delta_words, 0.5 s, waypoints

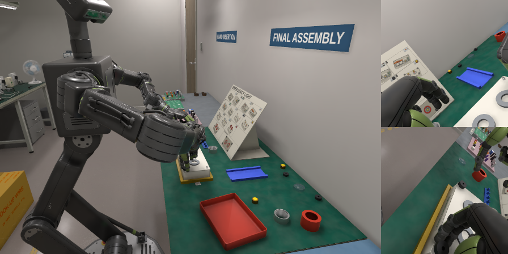R -27 499 817, 0 100 -1, -17 1 99, 12, tips 8 34 123, 25 60 125, 6 63 125, -10 41 61, -21 40 56. L -30 427 1001, 34 92 -20, -91 37 17, 61, tips 15 -9 125, 23 -85 126, 6 -84 125, -10 -40 66, -22 -39 60. Base. Camera 564, 0 37 93, 100 1 0

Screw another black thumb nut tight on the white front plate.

R right 3 down 1 near 2 cw 36 close 12t516524490i497490497m499485494r500501496l500501497 L right 1 tipaway 0 open 1t500500500i500500499r500500500l500500500 B500500500
